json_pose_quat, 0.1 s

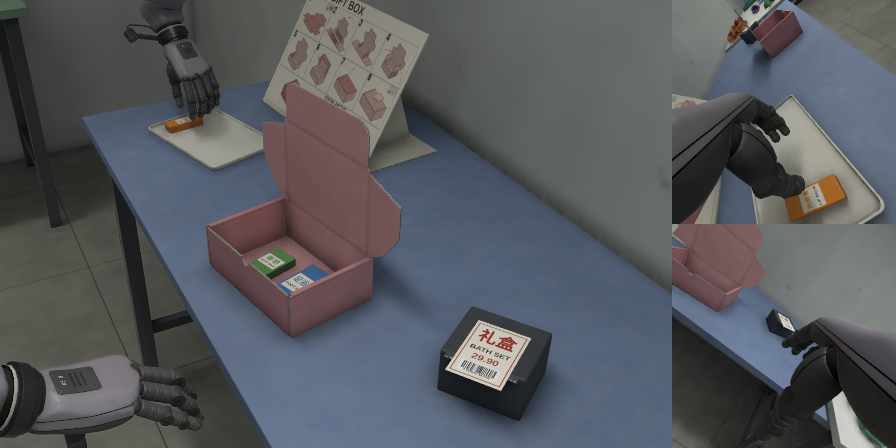R 450 -300 172, 25 18 -95, 78 55 31, 96, tips 15 -12 123, 26 105 125, 5 106 125, -16 106 122, -40 102 103. L 290 699 70, 1 0 -100, -64 77 0, 56, tips 15 -11 125, 24 -83 125, 5 -83 126, -14 -83 122, -36 -83 109. Base. Camera 685 -872 802, -4 84 -54, 100 5 0
{"right": {"position": [0.450, -0.300, 0.172], "rotation": [0.071, 0.455, 0.877, 0.140], "gripper": 0.096, "thumb": [0.015, -0.012, 0.123], "index": [0.026, 0.105, 0.125], "middle": [0.005, 0.106, 0.125], "ring": [-0.016, 0.106, 0.122], "little": [-0.040, 0.102, 0.103]}, "left": {"position": [0.290, 0.699, 0.070], "rotation": [0.003, -0.342, 0.940, -0.002], "gripper": 0.056, "thumb": [0.015, -0.011, 0.125], "index": [0.024, -0.083, 0.125], "middle": [0.005, -0.083, 0.126], "ring": [-0.014, -0.083, 0.122], "little": [-0.036, -0.083, 0.109]}, "base": [0.000, 0.000, 0.000]}

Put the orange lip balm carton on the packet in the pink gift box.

{"right": {"position": [0.449, -0.300, 0.172], "rotation": [0.071, 0.455, 0.877, 0.139]}, "left": {"position": [0.260, 0.726, 0.069], "rotation": [-0.001, -0.338, 0.941, 0.000], "gripper": 0.057, "little": [-0.035, -0.083, 0.109]}}
